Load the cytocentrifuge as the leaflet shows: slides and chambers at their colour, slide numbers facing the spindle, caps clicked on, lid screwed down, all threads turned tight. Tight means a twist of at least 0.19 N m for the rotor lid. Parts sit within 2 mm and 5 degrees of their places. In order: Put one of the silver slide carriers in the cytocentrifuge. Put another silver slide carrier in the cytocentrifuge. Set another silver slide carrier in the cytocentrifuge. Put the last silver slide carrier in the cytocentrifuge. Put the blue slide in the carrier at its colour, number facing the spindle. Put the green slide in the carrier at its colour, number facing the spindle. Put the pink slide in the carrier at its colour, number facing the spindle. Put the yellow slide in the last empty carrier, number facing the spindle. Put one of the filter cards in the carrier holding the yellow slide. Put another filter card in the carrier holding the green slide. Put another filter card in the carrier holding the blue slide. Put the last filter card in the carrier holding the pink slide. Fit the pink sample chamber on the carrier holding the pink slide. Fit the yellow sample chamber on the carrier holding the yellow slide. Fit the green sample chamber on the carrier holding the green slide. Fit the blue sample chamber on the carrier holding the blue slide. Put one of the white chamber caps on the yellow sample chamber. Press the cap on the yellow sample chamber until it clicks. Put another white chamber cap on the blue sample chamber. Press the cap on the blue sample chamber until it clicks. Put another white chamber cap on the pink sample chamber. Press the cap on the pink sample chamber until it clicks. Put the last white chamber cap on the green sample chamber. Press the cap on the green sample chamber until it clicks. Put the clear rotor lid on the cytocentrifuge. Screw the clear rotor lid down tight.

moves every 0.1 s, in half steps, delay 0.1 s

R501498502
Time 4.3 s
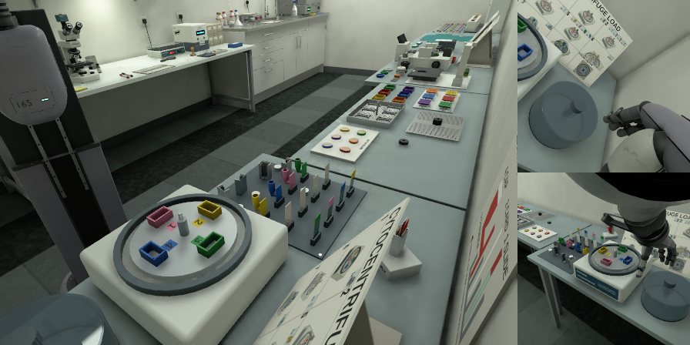C531 R385553335500600500563500422080t513490603i518589604m503590605r489590602e301481368

Rm500499500
Ri498500500m500484499r500491501
Ri496500500m500463488r500464495
Ri496500500m501452468r502446473
Ri497500500m502463463r502455456
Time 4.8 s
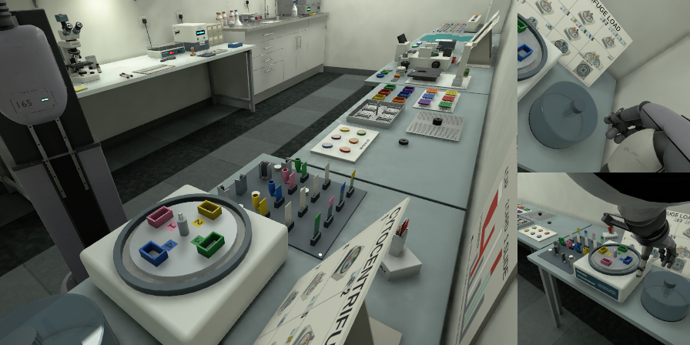C531 R385553335500600500563500422074t513490603i515589604m503564600r489568602e301481368

Rm502482471r502478459
Rm501495487r501496477
Rm500498494
Rm500500496r500500497
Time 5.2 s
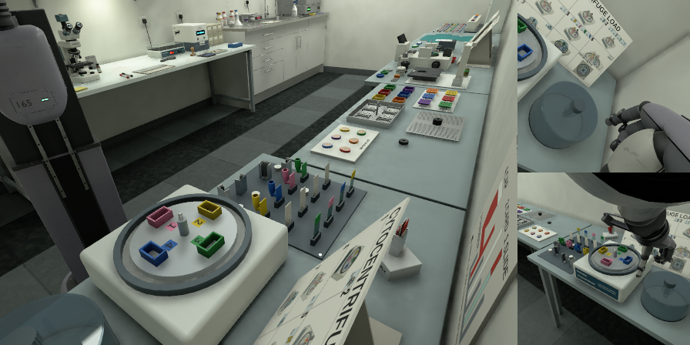C531 R385553335500600500562500422060t513489603i513589604m505537567r491534558e301481368

R501506502
R501520502e500518500
R501538502e500536500
R501550502e500550500
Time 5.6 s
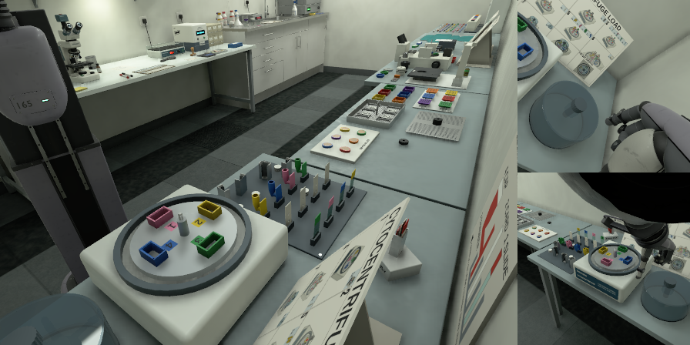C531 R385555335500600500562500422060t513489603i513589604m505537563r491534556e301482368

R501550502e498552501
R502540503e498546501
R502522503e498530501
hold
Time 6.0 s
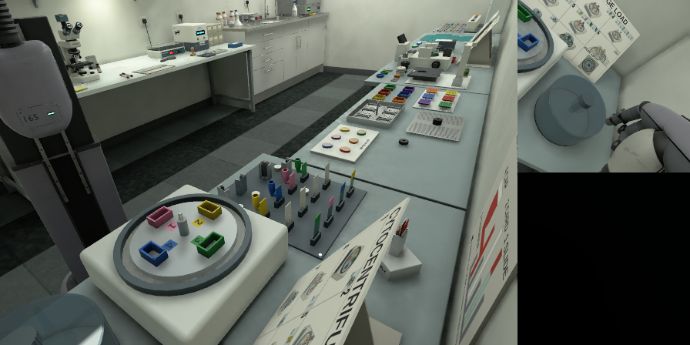C531 R385563335500600500563500422060t513489603i513589604m505537563r491534555e301490368

hold
hold
hold
B502505503
B505515508
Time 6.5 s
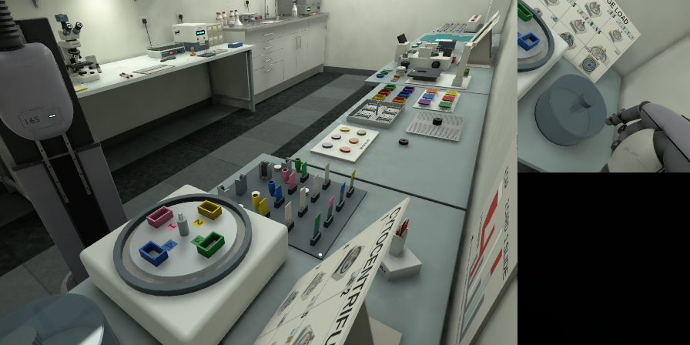C531 R385564335500600500562500422060t513489603i513589604m505537563r491534555e301492368

B509526513
B513536517
R507500503 B516544522
B518552526
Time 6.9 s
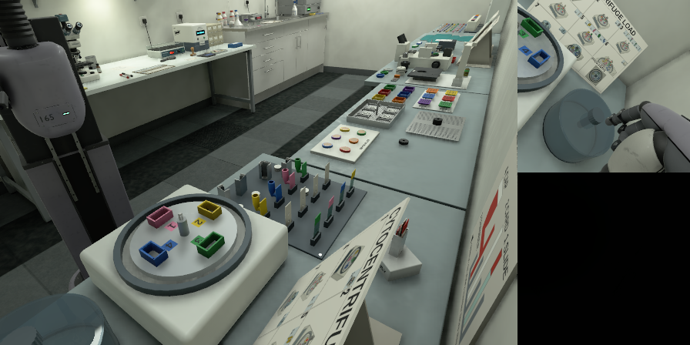C531 R399564340500600500565500424060t513489603i513589604m505537563r491534555e315492370

B519557529
B520561530
B521562531
B521562531
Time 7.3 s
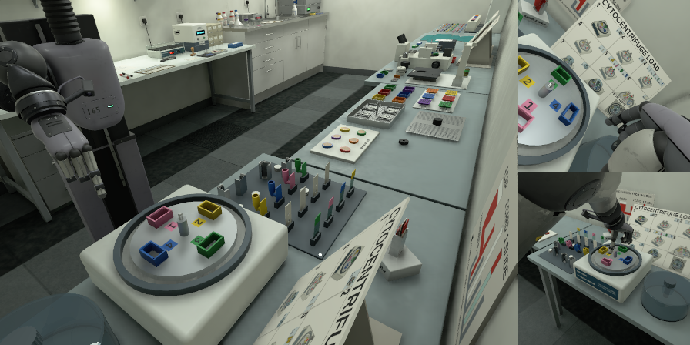C531 R428564353500600500571500429060t513489603i513589604m505537563r491534555e346492378

B521560531
B519557529
B517551526
B515544522
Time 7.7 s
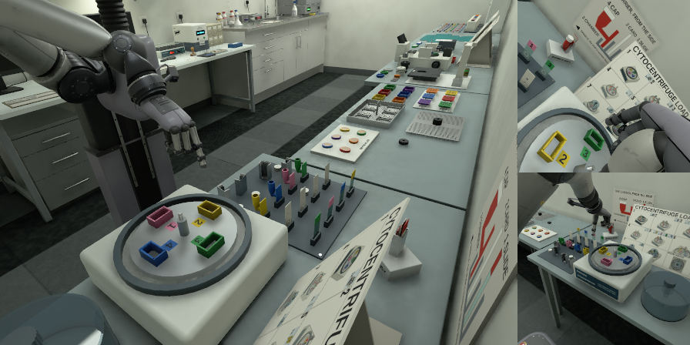C531 R467564374500600500578500437060t513489603i513589604m505537563r491534555e378492389

B513535517
B509525513
B505514508
hold
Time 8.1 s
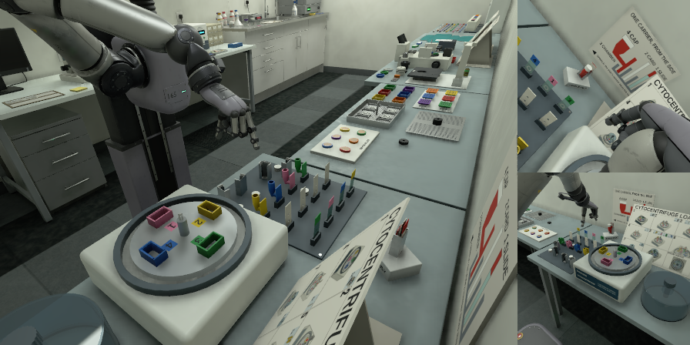C531 R488564387500600500581500441060t513489603i513589604m505537563r491534555e398492397

hold
hold
hold
hold
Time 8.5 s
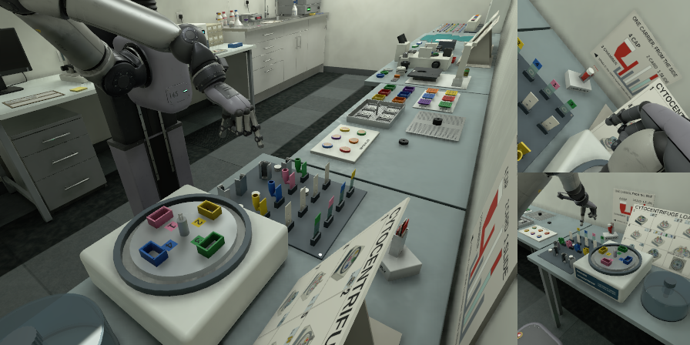C531 R488564388500600500581500442060t513489603i513589604m505537563r491534555e399492397

hold
hold
hold
hold
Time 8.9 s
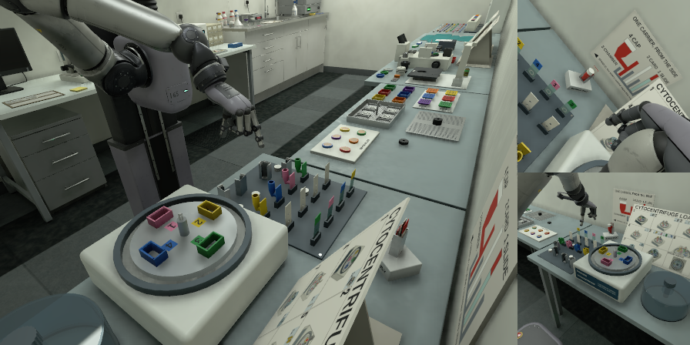C531 R489564388500600500581500442060t513489603i513589604m505537563r491534555e399492397

R507496502499498496500
R519490499497496491500
R537480495494494483500
R555468493493490475500
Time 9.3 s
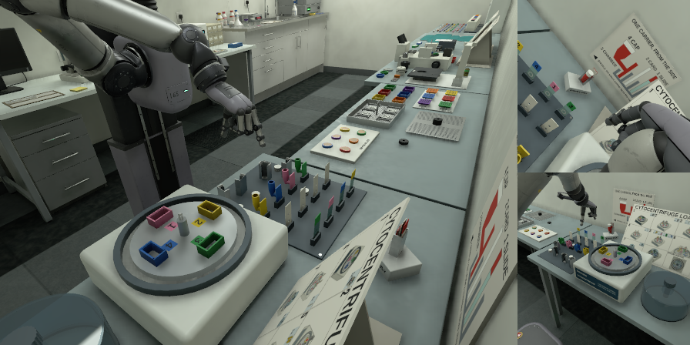C531 R490563388502600500582498442060t513489603i513589604m505537563r491534555e399492397

R572456493491486465500
R584446497490478457500
R592436502489472453500
R594428512490464450500e518522480
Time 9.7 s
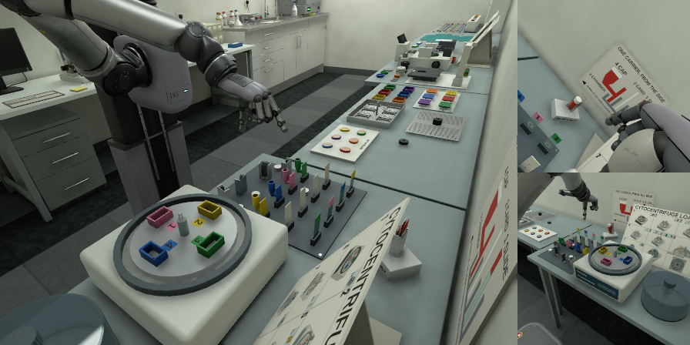C531 R502557386521598496584480450060t513489603i513589604m505537563r491534555e402493396

R591424522492458450500e521522482
R583426535493452451500e521524482
R570434545491444459500e522528479
R553448553491440469500
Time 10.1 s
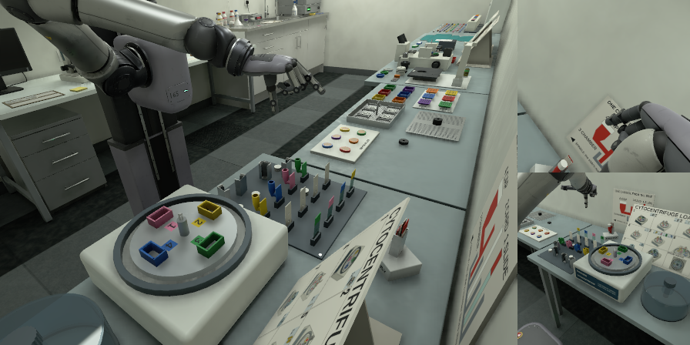C531 R517545388546589498584456468060t513489603i513589604m505537563r491534555e406496394

R534466552491438480500e521534477
R518486549488438491500e522536479
R503510537487442505500e522536479
R489532523483448517500e523536481
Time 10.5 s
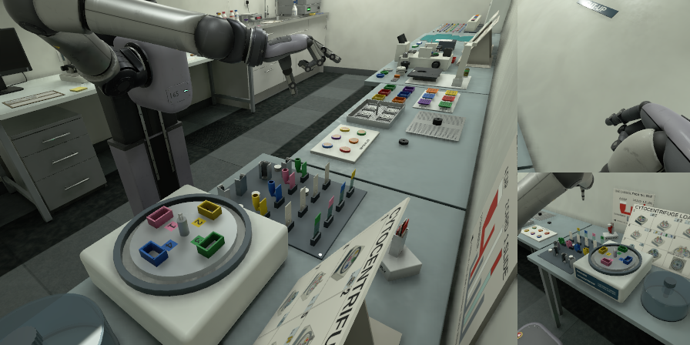C531 R526537398559579515580440505060t513489603i513589604m505537563r491534555e410501390

R479550506480456527500e521534482
R470562488477464536500e518532485
R464566473477474541500e519530487
R461568459475484543500e516528490
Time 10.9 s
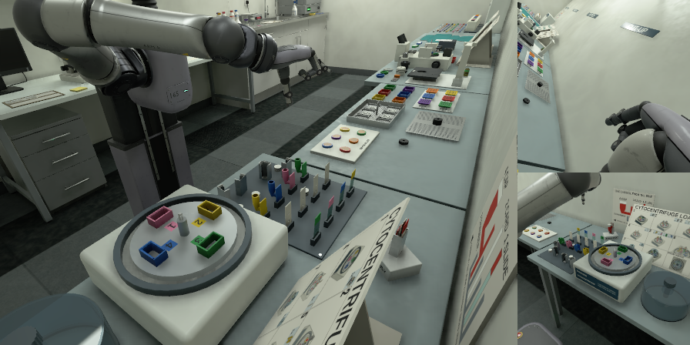C531 R523544400542588521582453534060t513489603i513589604m505537563r491534555e414507387

R461564451475492543500e514526491
R461556446477498541500e512524491
R464548447480504537500e510520492
R469540452481506530500e509516495
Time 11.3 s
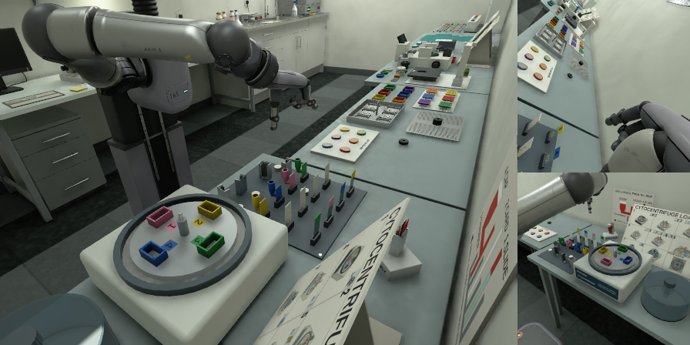C531 R516556392517598510587480544060t513489603i513589604m505537563r491534555e416512385

R475528462486506524500e508510497
R482518475491504516500e504506499
R491508488495502508500e502504499
R497502497
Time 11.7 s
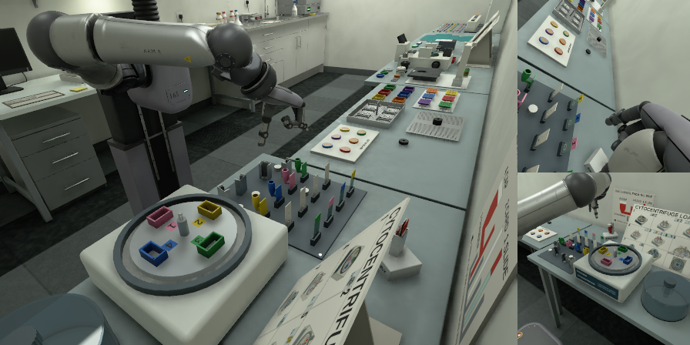C531 R511562384502600502590497543060t513489603i513589604m505537563r491534555e417514385

hold
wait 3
R500498504
R500496504
R500496504
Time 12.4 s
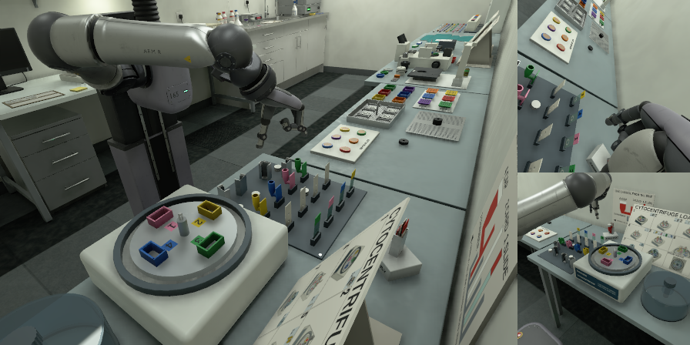C531 R510562383500600500591500542060t513489603i513589604m505537563r491534555e417514385

hold
hold
R501488508500498500500t500505501i500496501
R501482519500496500500t500512501i500489501
R503496544500490500500t500512501i500488501
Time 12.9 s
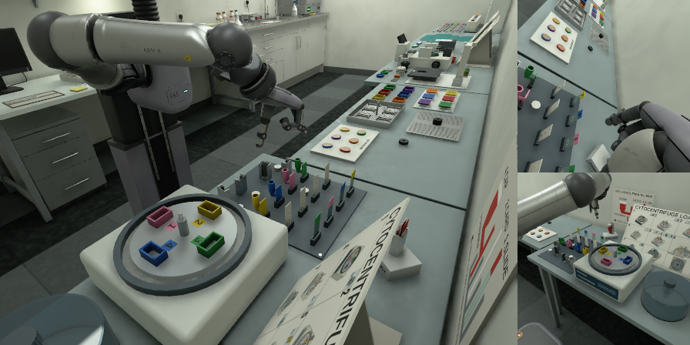C531 R510562383500600500591500542059t513490603i513588604m505537563r491534555e417514385

R507522570500482500500t500513500i500487500
R510544597500474500500t500513501i500487501m500500499r500500499
R510558614500470500500t500503500i500497500m500500499r501500500
R511564624500468500500t500512499i500489499r500500499
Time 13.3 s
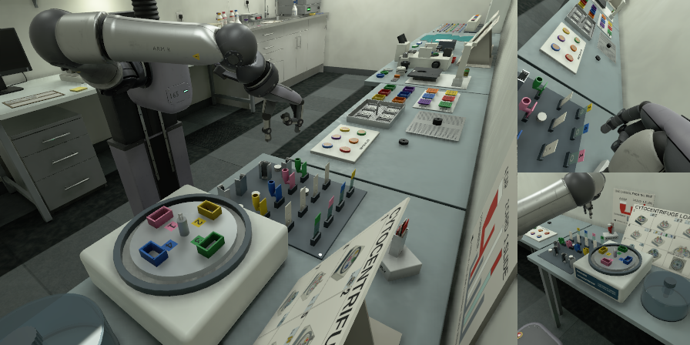C531 R511563391500600500587500549039t513504605i513574605m505537563r491534555e419514385

R510564626500468500500t500499499i500502499m500500501r500500501
R510564626500468500500m500500501e553518510
R510564626500466500500e558524513
R512564626500466500500t500497500
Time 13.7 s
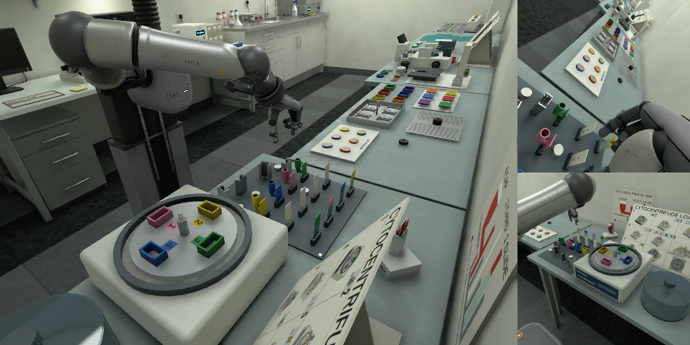C531 R512574412500600500577500564028t513511604i513567605m505537562r492534555e426515387

R511564624500468500500
R510558614500470500500
R508550597500474500500
R507542570500482500500
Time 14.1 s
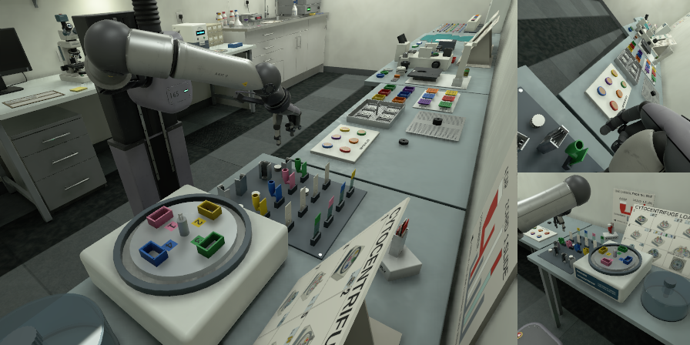C531 R515587436500600500561501580034t513507604i513571605m505537563r492534556e437519391

R503534544500490500500
R501522521
hold
hold
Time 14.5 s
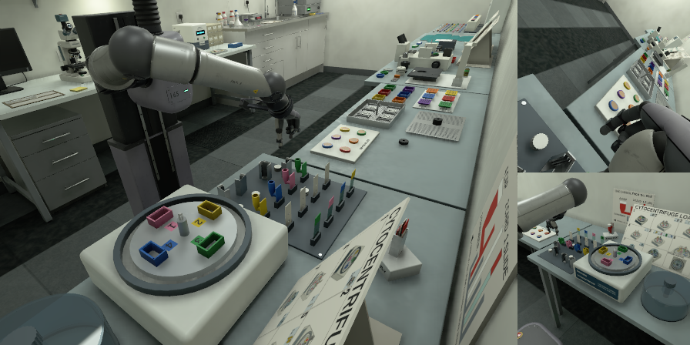C531 R516593445499600499554501584034t513507604i513571605m505537563r492534556e444522394

hold
R500504500
R500514500
R500534496501500497500
R502550493
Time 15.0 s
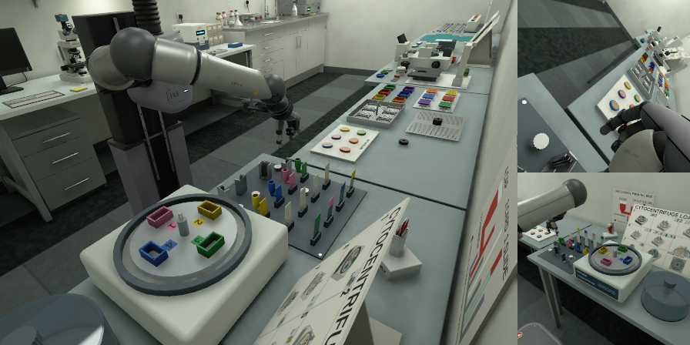C531 R516594445500600500554501584034t513507604i513571605m505537563r492534556e444523394

R501552491
R500542496
R499524498
hold
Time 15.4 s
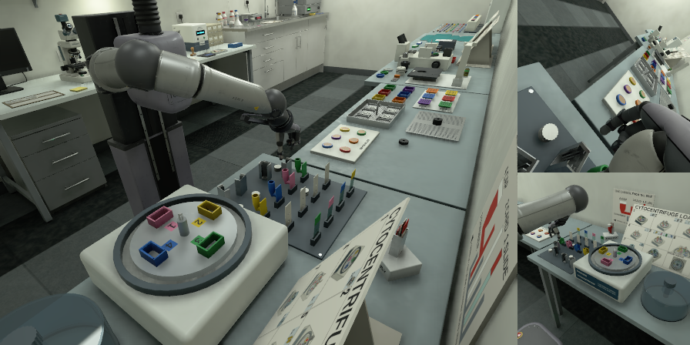C531 R516602444501600500554499584034t513507604i513571605m505537563r492534556e445528393

hold
hold
R501514502499498498500t500505500i500494500
R501528502t500506500
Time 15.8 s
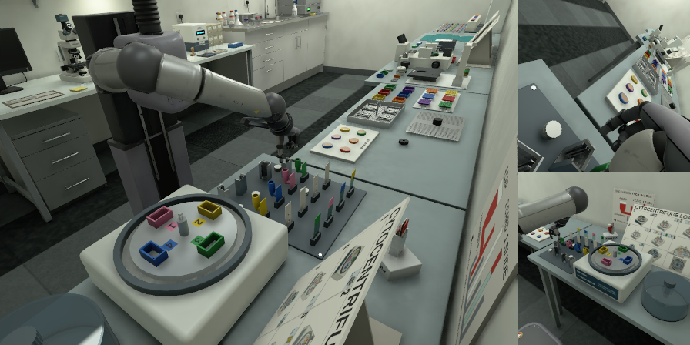C531 R516604443501600500554499584034t513507604i513571605m505537563r492534556e445528393

R501538502t500506500
R500536500t500505500i500495500
R500524500t500504500
Ri500496500
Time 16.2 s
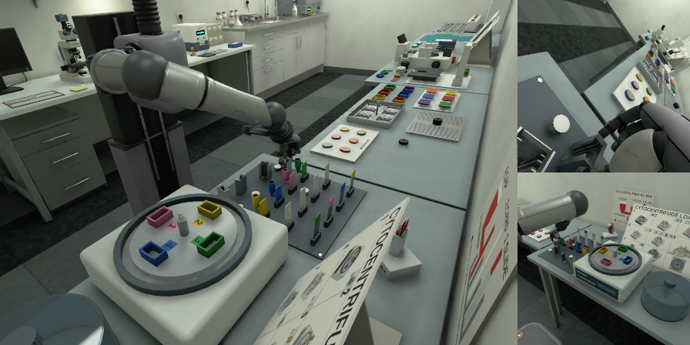C531 R516610443501600500553499585024t513514604i513564605m505537563r492534556e446532394

R499502503t500504500i500496500
hold
Rt500504500i500497500
Rt500503500i500498500r500500499
Rt500509498i500491498m500500498r500500498
Rt501515496i502485496m500500497r500500497
Rt501516496i502484496
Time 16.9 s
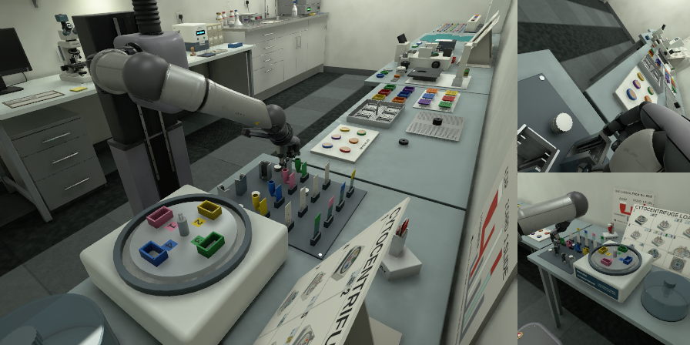C531 R516611443501600500553499585018t513517604i513561605m505537562r492534555e447533394

R501496502t501516496i502483496m500500497r500500498
R499480503m500500497r500500498
R498458501r500500498
R496424495m500500497r500500498e477464489
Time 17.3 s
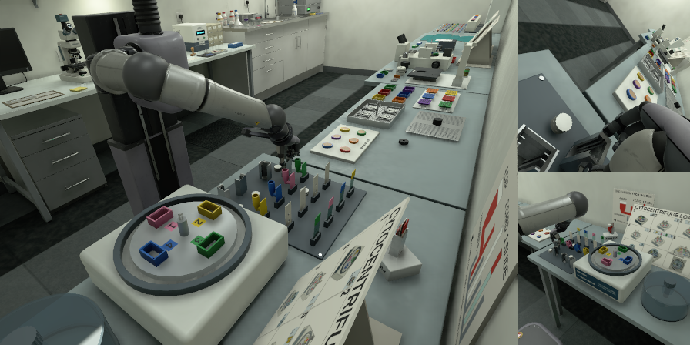C531 R516610443501600500553499585017t513518604i513560605m505537559r492534552e446532394

R491400482
R480394450m500500497r500500498
R465406415501502502500
R452424388
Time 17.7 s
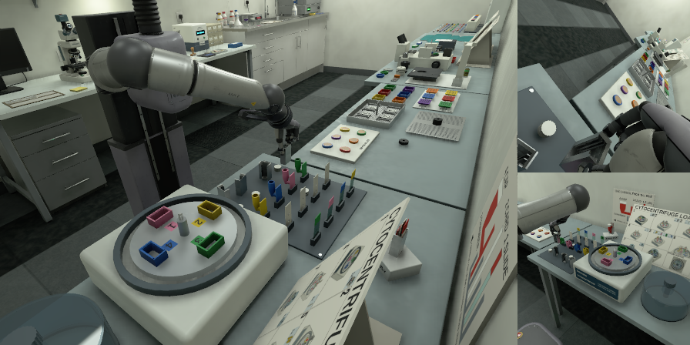C531 R515596440502600500553499585017t513518604i513559605m505537555r492534550e441525391

R445440373m500501498r500501498
R443450368500502500500
R443458368
R444462365e425514476
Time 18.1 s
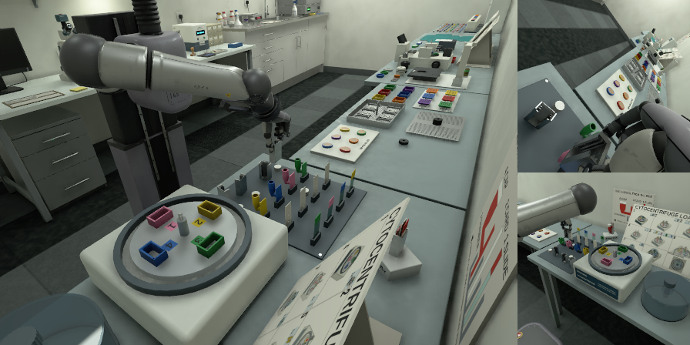C531 R506584419501600500554499584017t513518604i513559605m505538553r492535548e425523384

R442466366499502503500r500501499
R442472364
R442476364499504503500
R441482362
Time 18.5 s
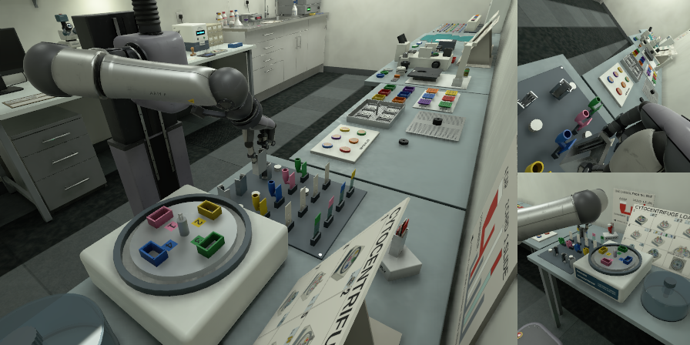C531 R496578395501600500555499584017t513518604i513559605m505538553r492536547e412525380

R443486361
R443490361
R443494363500502500500
R444496371
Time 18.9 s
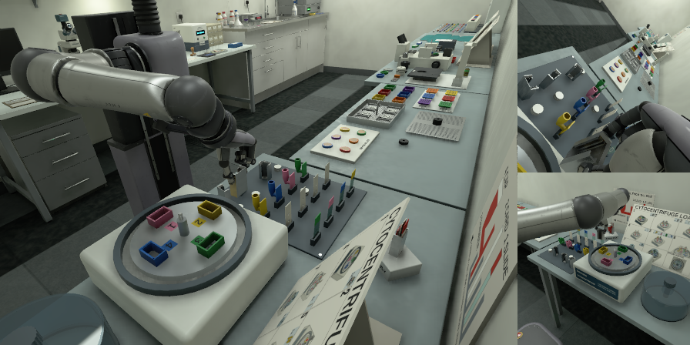C531 R486576370501600500556499583017t513518604i513559605m505538553r492536547e408526380

R449498384498502501500
R462504414
R477510444
R490510474
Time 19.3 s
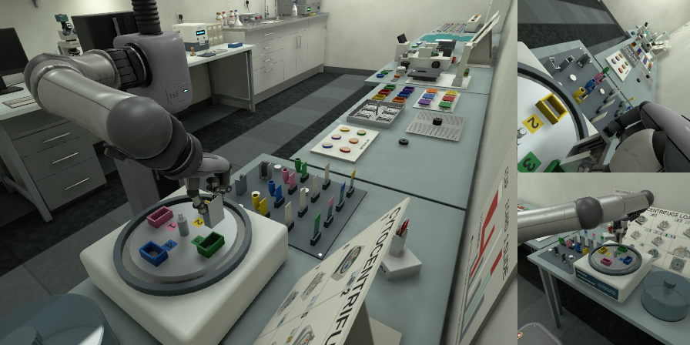C531 R477576349501600501557499582017t513518604i513559605m505538553r492536547e414529380

hold
hold
hold
R499508503
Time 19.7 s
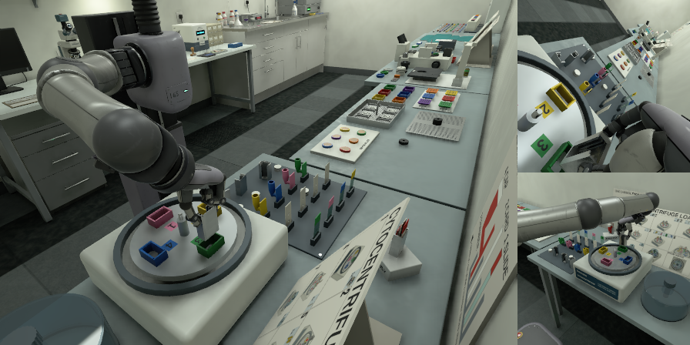C531 R476577345501600500557500582017t513518604i513559605m505538553r492536547e417531380

R500516500500500500500
R500520500
R500518500
R499518503
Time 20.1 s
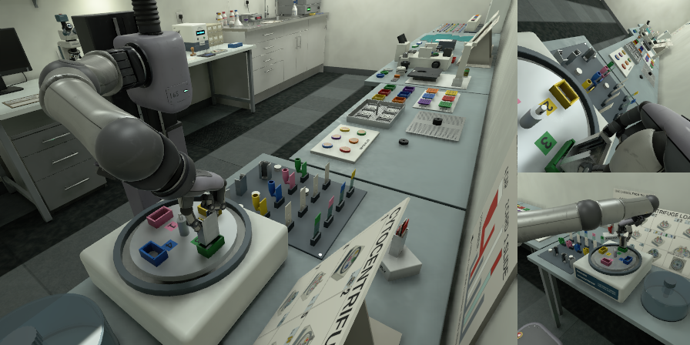C531 R476580345501600500557499582017t513518604i513559605m505538553r492536547e417532380

R499520503500500500500
R499522503
R501522502
R501516502
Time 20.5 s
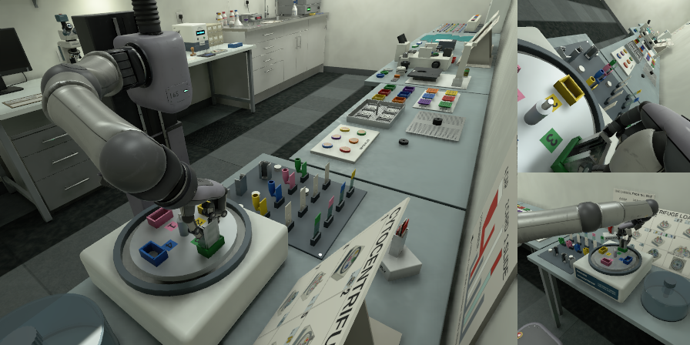C531 R475584345501600501557499582017t513518604i513559605m505538553r492536547e417533380

hold
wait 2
Rt500508498i501492498
R499498503500498500500t500501500i500499500
Rt500499500i500502500
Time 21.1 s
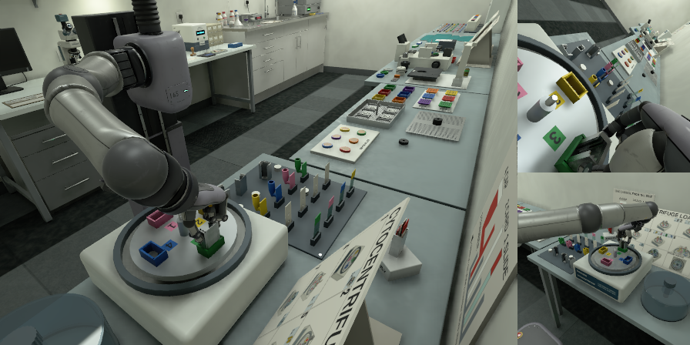C531 R475586345501600501557499582018t513518604i513559605m505538553r492536547e418534380

R500496504t500497500i500503500
R501482504t500496500i500503500
R500466504t500492500i500508500m500499502r500499502e494492500
R499448515500494500500t500492500i500509500m500499506r500499504e489484500
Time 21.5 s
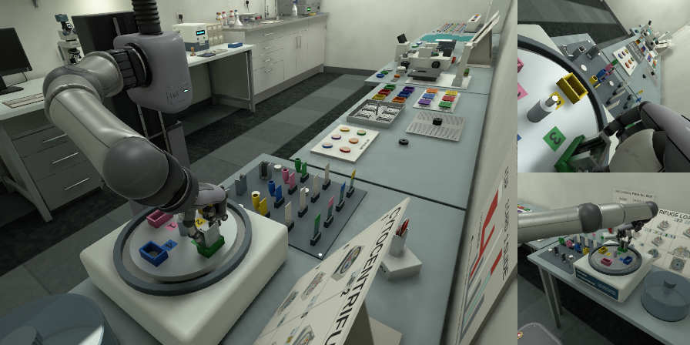C531 R475585345501600501556499583022t512515604i512563605m505538553r492536547e418534380

R498444535500484500500m500498506r500498506
R497458567500464500500m500499506r500499505
R494482600500444500500m500500504r500499505
R492502624498430501500m500501503r500500503
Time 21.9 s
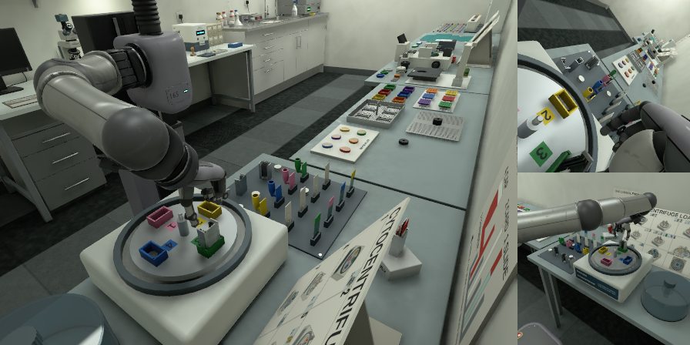C531 R475577350501600501549499587033t512508604i512571605m505536559r492534552e415530380

R492512639498422501500
R493522643500418500500m500500501
R493532643500418500500m500500501e502504499
R492544641501420502500
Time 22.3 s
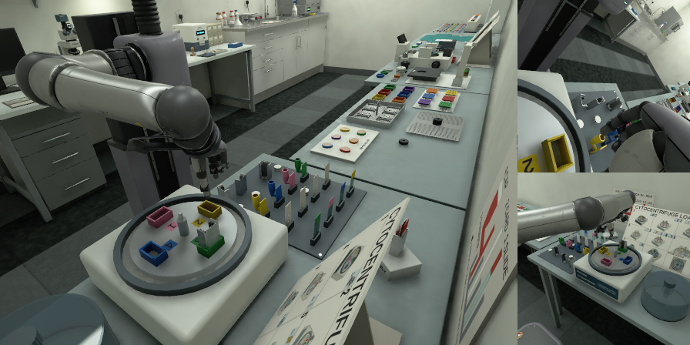C531 R474578372500600500506500600034t512507604i512571605m505537562r492534555e410528380

R493554637501422502500
R493558632501426502500
R494562622500432500500
R493570598502444499500
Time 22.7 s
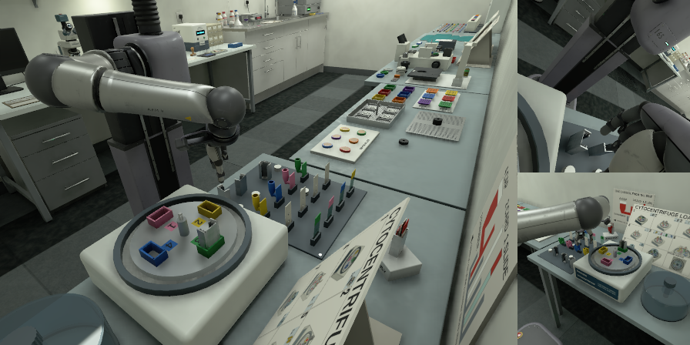C531 R473587396500600499459501591034t512507604i512571605m505537562r492534555e414529380

R495576572502460499500
R496570542500476500500
R499556522
R499534509500496500500
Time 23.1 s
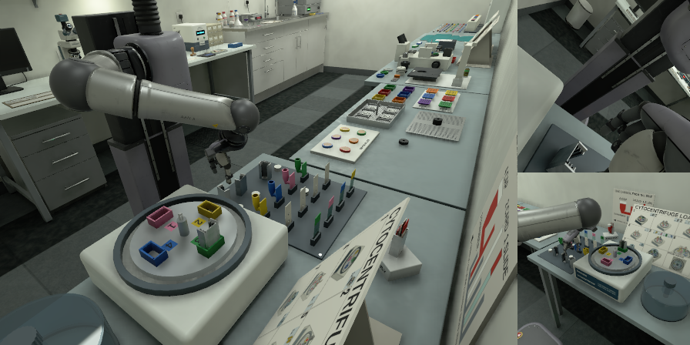C531 R472600410500600499436500577034t512507604i512571605m505537562r492534555e422532381

hold
hold
hold
hold
R501512502502500499500t500506500i500494500e502514499
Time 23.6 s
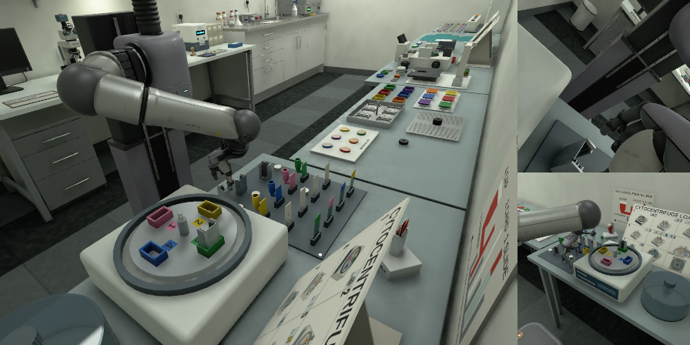C531 R472604411500600500434500575034t512507604i512571605m505537562r492534555e423534381

R501524502e499520498
R498536501
R498536501t500504500i500495500
R499526503t500504500i500495500
